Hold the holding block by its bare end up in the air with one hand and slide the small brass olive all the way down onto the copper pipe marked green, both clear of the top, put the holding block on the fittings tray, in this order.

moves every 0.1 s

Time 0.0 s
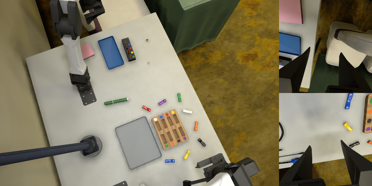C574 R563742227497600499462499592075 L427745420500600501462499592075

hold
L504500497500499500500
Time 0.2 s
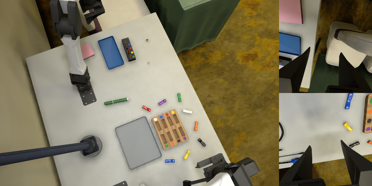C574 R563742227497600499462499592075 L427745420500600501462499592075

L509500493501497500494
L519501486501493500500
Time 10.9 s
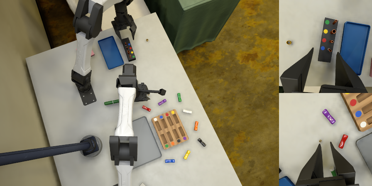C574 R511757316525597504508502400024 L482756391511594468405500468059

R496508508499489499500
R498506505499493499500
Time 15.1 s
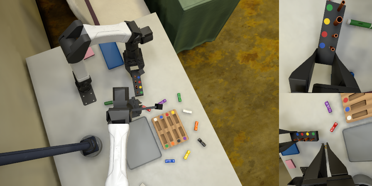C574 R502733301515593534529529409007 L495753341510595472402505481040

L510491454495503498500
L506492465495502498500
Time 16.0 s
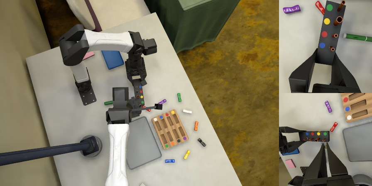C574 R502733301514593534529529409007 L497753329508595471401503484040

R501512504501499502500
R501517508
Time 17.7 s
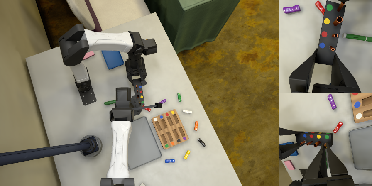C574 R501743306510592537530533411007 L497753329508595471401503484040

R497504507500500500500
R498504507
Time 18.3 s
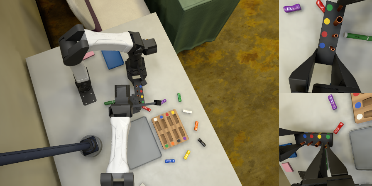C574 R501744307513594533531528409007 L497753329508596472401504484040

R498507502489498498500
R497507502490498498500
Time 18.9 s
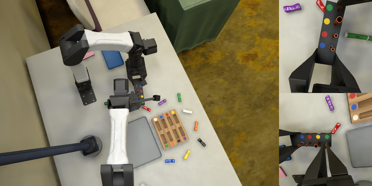C574 R501744307515596522532517407007 L497753329508596472401504485040

hold
R498504501
R499503501498500499500
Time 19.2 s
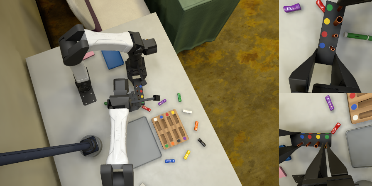C574 R501744307515596522532516407007 L497753329508596472401504484040

R499503501496500499500
R499504501495500498500
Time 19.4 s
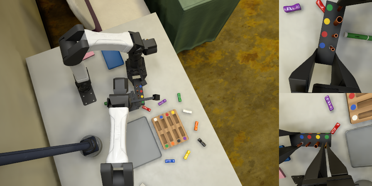C574 R501744307516597520532514406007 L497753329508596472401504484040

R499505502495500498500
R499507502495500499500
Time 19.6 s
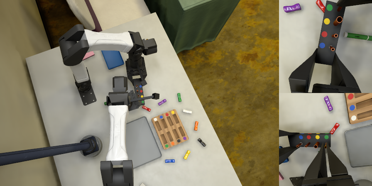C574 R501744307517597518532511406007 L497753329508596472401504484040

R499511501
R499515500497500500500
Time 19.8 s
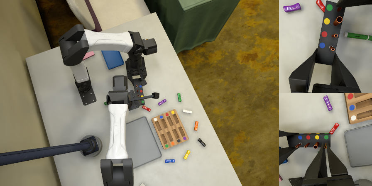C574 R501745307517597516532510406007 L497753329508596472401504484040

R499517500
R498519500
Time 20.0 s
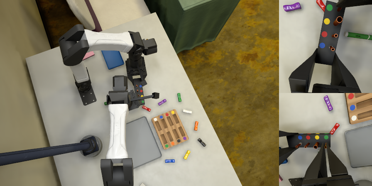C574 R501746308518597516532510406007 L497754330509596473401504485040

R498521499
R498523499497500500500
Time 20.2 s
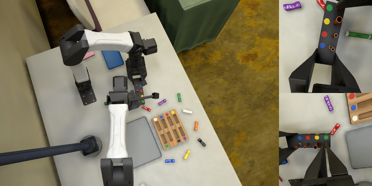C574 R501747308518597517532510406007 L498754330509596474401505484040

R498523498
R498520498
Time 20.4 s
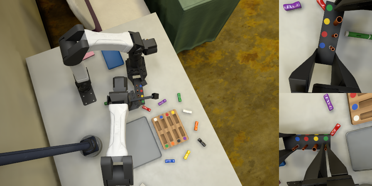C574 R501749308518597516532510406007 L498754330509596474401505484040

R498516497
R498513498
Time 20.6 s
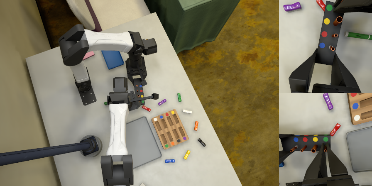C574 R501751308518597516532509406007 L498754330509596473401504484040

hold
hold
R499510498498500500509
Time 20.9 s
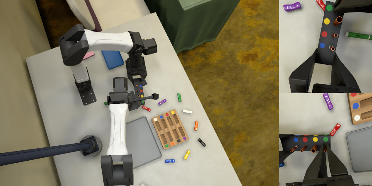C574 R501751308518597516532509406007 L498754330509596473401504484040

hold
hold
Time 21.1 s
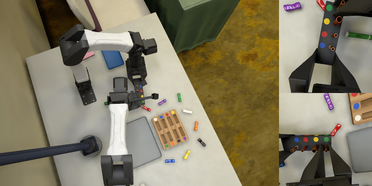C574 R501751309518597517532510406016 L498754330509596473401505484040

hold
R499506497
R499497499499500501500
R500488499500500501500
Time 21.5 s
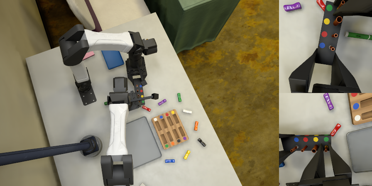C574 R501750308518597516532510406016 L498754330509596473401505484040

R501480500
R503476496 L499490494494500498500
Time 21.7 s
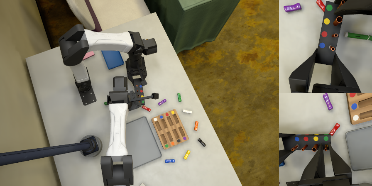C574 R501748308518597515532509406016 L498753329509596472401504484040

R506476490501500500500 L496493502495499498500
R510480480501500500504 L490494512496497497500
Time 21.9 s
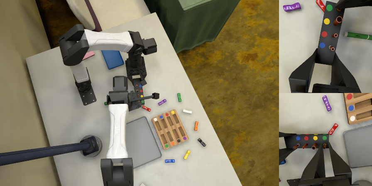C574 R502745307518597515533509406016 L497753330509595472401504484040

R515484470501501500500 L480495525497496498500
R522489455499502499503 L471498538499495500500
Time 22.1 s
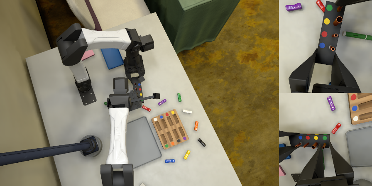C574 R501741308515596525535518408020 L494752333511594468402506481040

R531498435 L466501548502495501500
R526503444 L467498546500495500500
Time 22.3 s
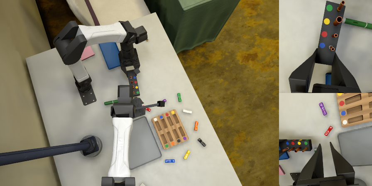C574 R507740297516596522532516407023 L488754344511595471403504478040

R515503462 L468496541498495499500
R508501478 L468495539496494500500
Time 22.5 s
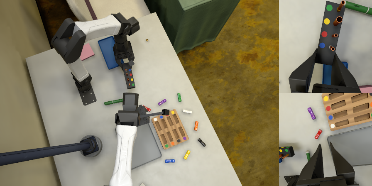C574 R510741291517597519532513406023 L483754351512595473403505476040

R505499487 L469494540495494500500
L469493541495494499500
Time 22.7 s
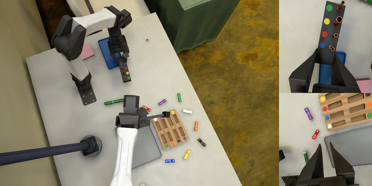C574 R511741288517597518532512406023 L475755363512595472404504471040

L469492539495494498500
L469493537495494499500
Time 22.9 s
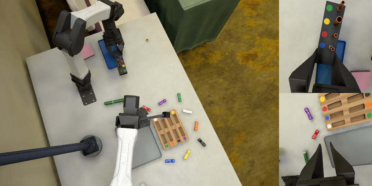C574 R511741288517597518532512406023 L468754372514595473405504468040

L472496532495495499500
L476499527495495499500
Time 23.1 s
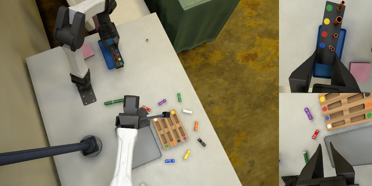C574 R511741288517597518532512406023 L463755380514595473407504465040

L480503521495496499500
L486504513496497498500
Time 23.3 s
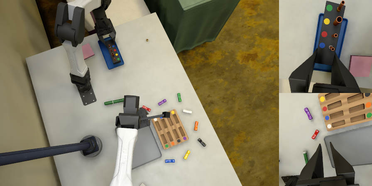C574 R511741288517597518532511406023 L458756386515595473408504462040

L491502506496498498500
L496499501
